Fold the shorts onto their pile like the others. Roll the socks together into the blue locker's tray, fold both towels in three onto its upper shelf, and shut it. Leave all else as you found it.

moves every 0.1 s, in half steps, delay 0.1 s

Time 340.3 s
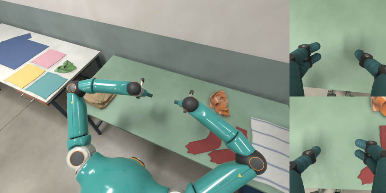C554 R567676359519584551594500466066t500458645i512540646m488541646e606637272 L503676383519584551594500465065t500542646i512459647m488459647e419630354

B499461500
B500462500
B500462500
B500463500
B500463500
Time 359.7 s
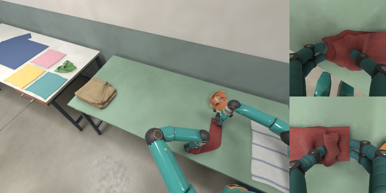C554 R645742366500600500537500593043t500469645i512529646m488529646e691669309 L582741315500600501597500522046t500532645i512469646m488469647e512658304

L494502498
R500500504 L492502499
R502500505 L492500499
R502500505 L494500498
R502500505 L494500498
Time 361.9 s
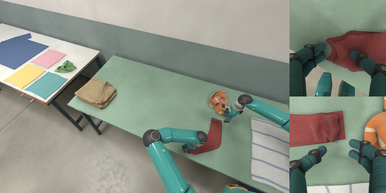C554 R651725364500600500544500590042t500470645i512529646m488529646e698659306 L580742314501600501597499522045t500531645i512469646m488469647e509659302

R527480491500510500500 L503508499
R539470487500514500500 L503508499t500496500i500504500m500505500
R542468486500514500500 L503508499t500496500i500504500m500505500
R539468487500514500500 L502506501t500496501i500504500m500505500
R539468487500514500500 L504506501i500504500m500505500
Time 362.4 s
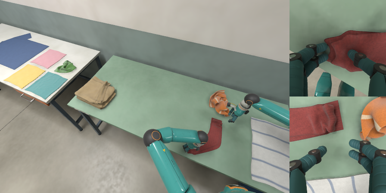C554 R660719361500600500553500585042t500470645i512529646m488529646e706655301 L581742314501600501597499522035t500527645i512474646m488475647e510659303

R540468486500514500500 L504508500t500497501i500504500m500505500
R542468486500516500500 L503508499t500496500i500504500m500505500
R542468486498516499500 L502508501t500496500i500504500m500505500
R541470488498514499500 L504508501i500504500m500505500
R539470487500514500500 L504508500t500497501i500504500m500505500
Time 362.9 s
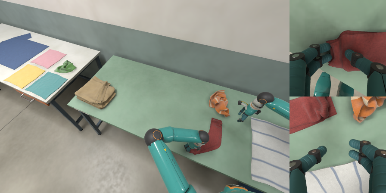C554 R671710357500600500564500577042t500470645i512529646m488529646e714651295 L583742315501600501597499522023t500521645i512480646m488483647e512659304

R540468486500514500500 L503508499t500497501i500504500m500505500
R542468486500514500500 L502506501t500498501i500504500m500505500
R539468487500514500500 L502508501t500497501i500504500m500505500
R539468487500516500500 L504508500t500497501i500504500m500505500
R539468487498516499500 L504508500t500497501i500504500m500505500
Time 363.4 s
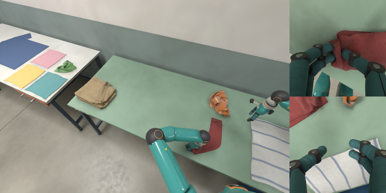C554 R683700353500600501575500566042t500470645i512529646m488529646e720648288 L585742315501600501597499522009t500514645i512485646m488490647e514659305

R542470486497514501500e517480474 L502508501t500497501i500504500m500505500
R542468486499514502500e518484475 Lt500497501i500504500m500506500
R532476489500512500500e513492484 Lt500497501i500505500m500506500
R515490495 Lt500502500i500505500m500507499
Lt500502500i500505500
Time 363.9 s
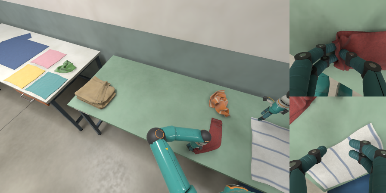C554 R692694350500600500582500557042t500470645i512529646m488529646e724645283 L586742315501600501597499522002t500511645i512490647m488494648e514659305

Li500506499
Li500506500
Lt500501501i500506500
Li500507500
R499502504 Lt500495499i500506497m500508497
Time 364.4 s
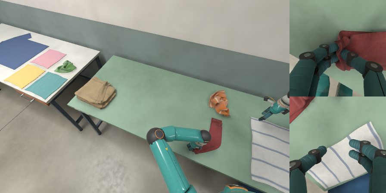C554 R692694350500600500582500558042t500470645i512529646m488529646e724645283 L585742315501600501597499522000t500513645i512495648m488497648e514659305

Lt500483493i500515492m500517492
R501502503 Lt500473485i500522486m500524486
Lt500471483i500523485m500525484
Li500523486m500525485
hold
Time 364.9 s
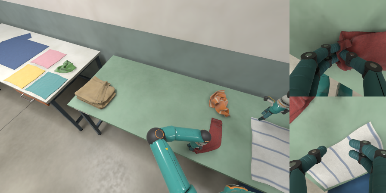C554 R692694351500600500582500558042t500470645i512529646m488529646e724645284 L585742315501600501597499522000t500511644i512497647m488498647e514659305

Lt500473484
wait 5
L500500500497500507500
L502490501495500513500e530484512
R500500500 L506484500496500516500
L508480501497500514500
L510482502496500516500
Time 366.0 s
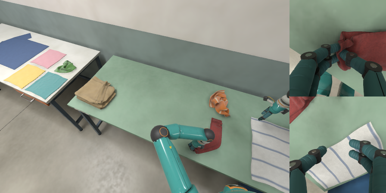C554 R692694351500600500582500558042t500470645i512529646m488529646e724645284 L586739315491600498597510522000t500511644i512497647m488498647e521656308

L512486503496500520500
L514486503496500522500
L514486503496500522500
L512488503496500522500
L512488503494500521500
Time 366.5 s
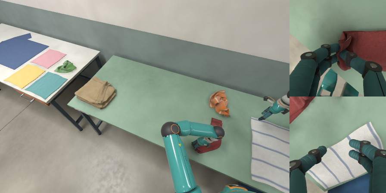C554 R692694351500600500582500558042t500470645i512529646m488529646e724645284 L589735316472596494593529522000t500511644i512497647m488498647e535654311

L516492504493500523500
L519496505494500526500
L519498505496500526500
L519498505494500528500
L520498504494500528500
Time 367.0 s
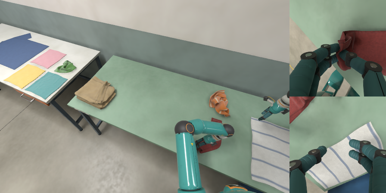C554 R692694351500600500582500558042t500470645i512529646m488529646e724645284 L594733317448584487582554519000t500511644i512497647m488498647e553656313

L520500504494500528500e579502490
L520504504494500526500e583500485
L522508504494500526500e585508482
L522512504494502528500e587516476
L521512506496502526500e581526474
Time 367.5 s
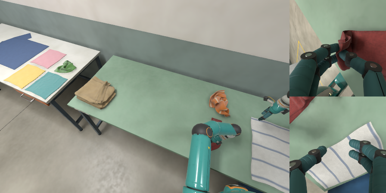C554 R692694351500600500582500558042t500470645i512529646m488529646e724645284 L599735318428567483566574515000t500510644i512496647m488498647e576659309

L517516505496500522500e568534475
L514520503495500517500e556538477
L508514501498500510500
L504504500500500504500
hold
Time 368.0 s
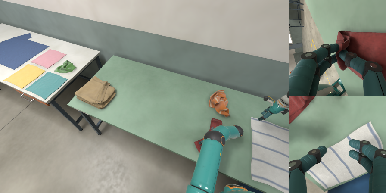C554 R692694351500600500582500558042t500470645i512529646m488529646e724645284 L601737319421559481557581514000t500510643i512496647m488498647e587666304

hold
L498498499t500475486i500522487m500524486
Lt500485492i500511493m500512492e503488497
L496496500t500507500i500488499m500487499
L496494500t500523502i500472500m500473499e503484497
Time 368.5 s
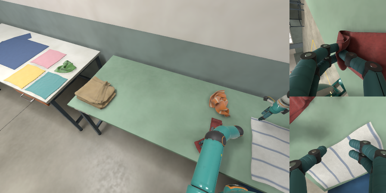C554 R692694351500600500582500558042t500470645i512529646m488529646e724645284 L600737319421559482557581514002t500512643i512492646m488493646e588664304

L498494499t500527503i500471500m500474500
L502494501m500476500
L504496500t500508500i500490500m500488500
L508494501i500497500
L514494503
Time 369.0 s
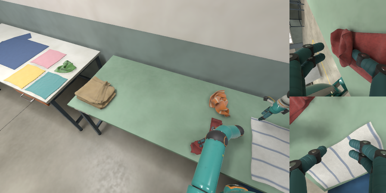C554 R692694351500600500582500558042t500470645i512529646m488529646e724645284 L601735319421559482557581514051t500535645i512466647m488467647e589662303

L517492505
L519490505
L519490505
L512494503
hold
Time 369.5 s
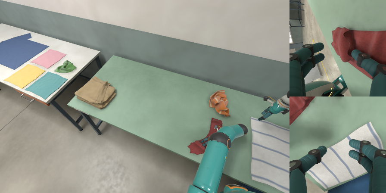C554 R692694351500600500582500558042t500470645i512529646m488529646e724645284 L606733320421559482557581514052t500535645i512466647m488466647e592664301

hold
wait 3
L502488501503500486500
L502478501506500472500
L502472501506500468500
L501476498506500468500
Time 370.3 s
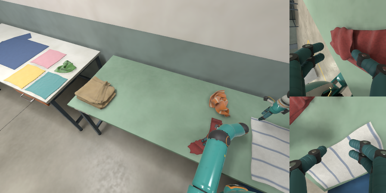C554 R692694351500600500582500558042t500470645i512529646m488529646e724645284 L606730320431571484569571516052t500535645i512466647m488466647e585654304

L496482499507500466500
L488490497508500464500
L484494498508498464500
L484494498508498462500
Re500500500 L484496496508500464500e418462502
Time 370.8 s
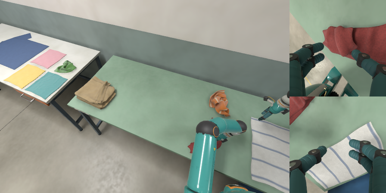C554 R692694351500600500582500558042t500470645i512529646m488529646e724645284 L605727320455589490586546520052t500535645i512466647m488466647e564641308

L484496496508500464500
L484498496508498464500
L484498498508500464500
L484498496508500464500
L484498496507500466500
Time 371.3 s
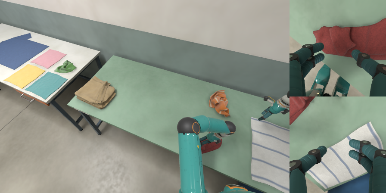C554 R692694351500600500582500558042t500470645i512529646m488529646e724645284 L601727319487599497597513522052t500535645i512466647m488466647e540635306

L490498498504500478500
hold
hold
hold
L475514492t500496500i500504500m500504500
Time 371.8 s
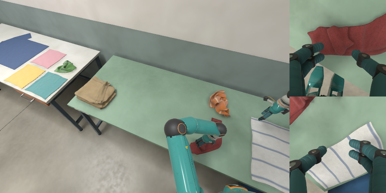C554 R692694351500600500582500558042t500470645i512529646m488529646e724645284 L600726319500600500597500522052t500535645i512466647m488466647e533635305

L451530483t500495500i500505500m500505500
L441536481i500505500m500505500e459504490
L445534483t500499500i500501500m500501500e463504490
L462530487t500492499i500506499m500506499
L477530493t500497500i500502500m500502500
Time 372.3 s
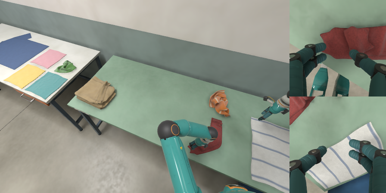C554 R692694351500600500582500558042t500470645i512529646m488529646e724645284 L587735314500600500597500522042t500530645i512471647m488471647e524637303

L486526497t500492499i500507499m500507499
L489526496t500502500i500499500m500499500
L494522498i500499500
L498518499
L500516500
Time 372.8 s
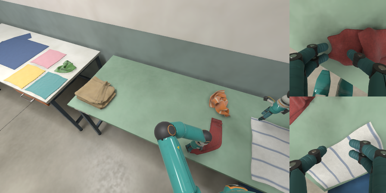C554 R692694351500600500582500558042t500470645i512529646m488529646e724645284 L585741314500600500597500522037t500528645i512473646m488473646e523640304

L500516500
hold
Lt500501501
hold
hold
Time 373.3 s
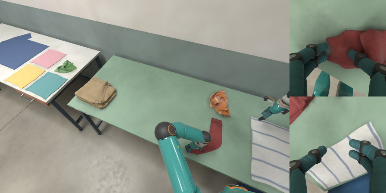C554 R692694351500600500582500558042t500470645i512529646m488529646e724645284 L585742314501600500597499522038t500528645i512473646m488473646e523641305

Lt500497501i500504500m500504500
hold
Lt500496500i500504500m500504500
Lt500496500i500504500m500504500
Lt500496500i500504500m500504500
Lt500496500i500504500m500504500
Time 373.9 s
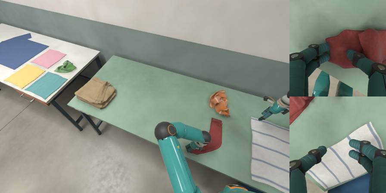C554 R692694351500600500582500558042t500470645i512529646m488529646e724645284 L585742314501600500597499522028t500524645i512479646m488478646e523641305

Lt500496500i500504500m500504500
Li500504500m500504500
Lt500497500i500504500m500504500
Lt500497501i500504501m500504501
L498506499t500497501i500504500m500504500
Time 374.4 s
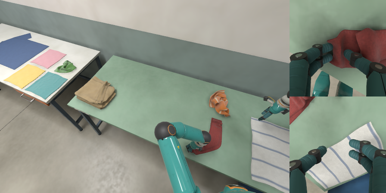C554 R692694351500600500582500558042t500470645i512529646m488529646e724645284 L585742314501600500597499522017t500519645i512485647m488484647e523641305

Lt500497501i500505500m500505500
Lt500496501i500505500m500505500
Lt500496500i500505500m500505500
Lt500496500i500505500m500505500
Lt500496500i500505500m500505500
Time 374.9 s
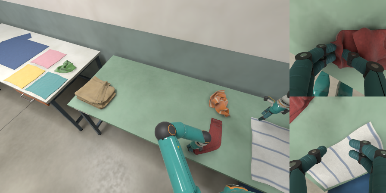C554 R692694351500600500582500558042t500470645i512529646m488529646e724645284 L585742314501600500597499522006t500514645i512491647m488490647e523641305

Lt500496501i500505500m500505500
Lt500496501i500506500m500505500
Lt500496501i500506500m500506500
Lt500499500i500504499m500504499
Lt500488495i500511495m500510495
Lt500477488i500520490m500519490
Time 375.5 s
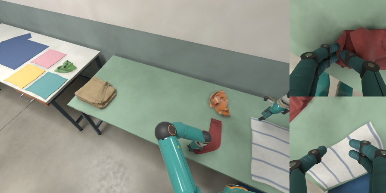C554 R692694351500600500582500558042t500470645i512529646m488529646e724645284 L585742314501600500597499522000t500509645i512496647m488497647e523641305

L496508499t500470481i500525485m500524486
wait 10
L500498500500500506500
L502488501497500512500
L507480503497500512500
L510476502497500512500
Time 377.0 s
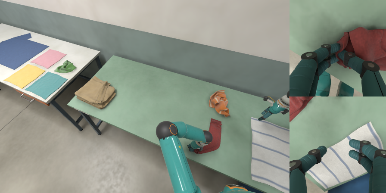C554 R692694351500600500582500558042t500470645i512529646m488529646e724645284 L585740314494600499597506523000t500508645i512497647m488497647e527640305

L512476503495500517500
L517478505494500526500
L522478504494500528500
L524478505494500528500
L526484506493500529500
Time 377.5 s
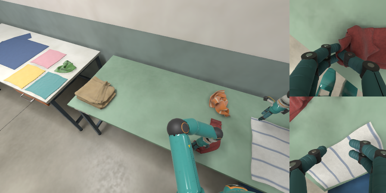C554 R692694351500600500582500558042t500470645i512529646m488529646e724645284 L590734315473596494594527522000t500508645i512497647m488497647e542638308

L531490508491500533500
L533492509493500534500e601516501
L536494508493500534500
L532500506493500529500
L528510506494500528500
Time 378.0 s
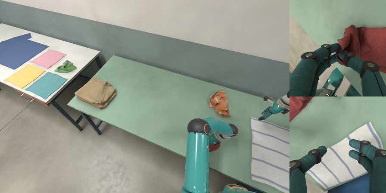C554 R692694351500600500582500558042t500470645i512529646m488529646e724645284 L597731317448584488582554519000t500508645i512497647m488497647e567644308

L527512508494500528500
L528512506494502526500
L522514504496502520500
L516516502499500514500
L512516503497500512500
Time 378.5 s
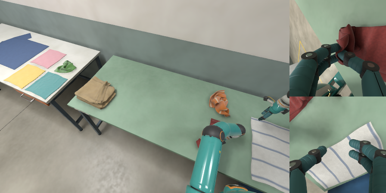C554 R692694351500600500582500558042t500470645i512529646m488529646e724645284 L603734318431570484568571516000t500508645i512497647m488497647e584656305

L512516503498500510500
L508510501500500506500
hold
hold
hold
